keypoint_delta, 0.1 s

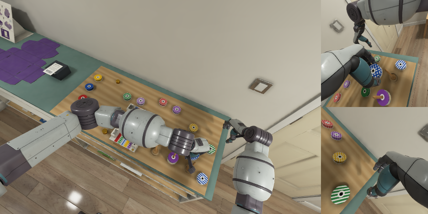R 498 822 397, 0 100 0, 11 0 99, 73, tips 22 11 154, 30 104 154, 5 105 155. L 246 746 241, 0 100 0, -92 0 -40, 51, tips 22 -23 153, 30 -94 155, 6 -95 154. Base. Camera 944, 9 82 57, 99 -10 0

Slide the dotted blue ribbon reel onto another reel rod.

R500500500499499496500499505t500500500i500500500m500500500 L517503469514500506488500492t501485498i500509499m500505499 B500500500
